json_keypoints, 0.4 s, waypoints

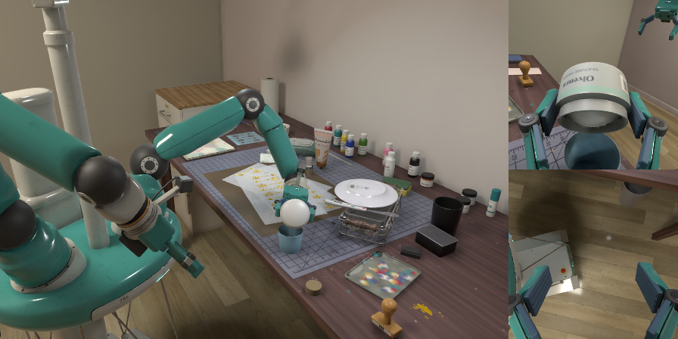R 452 -75 992, 11 50 -86, 98 -21 0, 95. L 470 318 901, 47 -88 7, -88 -47 12, 74. Camera 910 -496 1443, -52 75 -41, 82 57 -1
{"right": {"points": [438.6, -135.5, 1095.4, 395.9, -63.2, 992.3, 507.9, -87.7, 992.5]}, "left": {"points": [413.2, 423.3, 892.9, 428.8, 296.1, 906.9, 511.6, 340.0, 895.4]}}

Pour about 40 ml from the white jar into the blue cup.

{"right": {"points": [438.6, -135.6, 1095.4, 395.8, -63.2, 992.3, 507.9, -87.7, 992.5]}, "left": {"points": [408.1, 420.6, 892.2, 426.8, 295.0, 901.1, 501.6, 334.8, 901.3]}}
